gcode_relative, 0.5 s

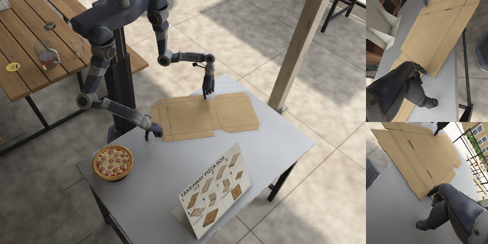R 429 -222 870, 9 -16 -98, 38 92 -11, 53, tips 15 0 124, 15 93 125, 6 43 75, -10 40 66, -22 39 60. L 444 279 870, 7 17 -98, -44 89 12, 53, tips 15 0 124, 15 -94 125, 6 -44 74, -10 -40 66, -21 -39 60. Base. Camera 1205 -976 2389, -37 49 -79, 77 64 4

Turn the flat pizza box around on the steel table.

T1 G91 G1 X-44.8 Y45.5 Z-0.7 A0.1 B0.1 C2.3 S53.1
T2 G91 G1 X68.7 Y22.5 Z-0.2 A-0.3 B-0.1 C0.8 S53.6
